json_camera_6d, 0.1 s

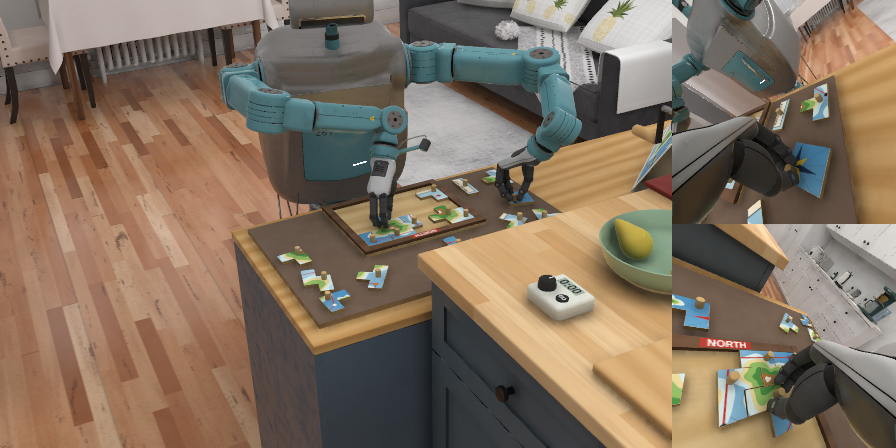R 113 -12 1955, 9 87 49, -39 48 -78, 19, tips 15 30 125, 23 65 125, 6 64 125. L 425 -70 2035, 6 88 48, 88 18 -45, 5, tips 15 -35 124, 24 -55 125, 6 -54 126. Base. Camera 968, -6 -88 -48
{"right": {"position": [0.113, -0.012, 1.955], "rotation": [0.916, 0.117, -0.384, -0.390, 0.482, -0.784], "gripper": 0.019, "thumb": [0.015, 0.030, 0.125], "index": [0.023, 0.065, 0.125], "middle": [0.006, 0.064, 0.125]}, "left": {"position": [0.425, -0.070, 2.035], "rotation": [0.477, -0.449, 0.756, 0.877, 0.179, -0.447], "gripper": 0.005, "thumb": [0.015, -0.035, 0.124], "index": [0.024, -0.055, 0.125], "middle": [0.006, -0.054, 0.126]}, "base": [0.000, 0.000, 0.000]}

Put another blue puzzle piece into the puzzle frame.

{"right": {"position": [0.112, -0.014, 1.954], "rotation": [0.916, 0.118, -0.385, -0.392, 0.480, -0.785], "gripper": 0.022, "thumb": [0.015, 0.029, 0.125], "index": [0.024, 0.068, 0.125], "middle": [0.006, 0.066, 0.125]}, "left": {"position": [0.425, -0.071, 2.034], "rotation": [0.477, -0.449, 0.756, 0.877, 0.179, -0.446], "gripper": 0.000, "thumb": [0.016, -0.040, 0.123], "index": [0.024, -0.053, 0.125], "middle": [0.006, -0.050, 0.125]}, "base": [0.000, 0.000, 0.000]}
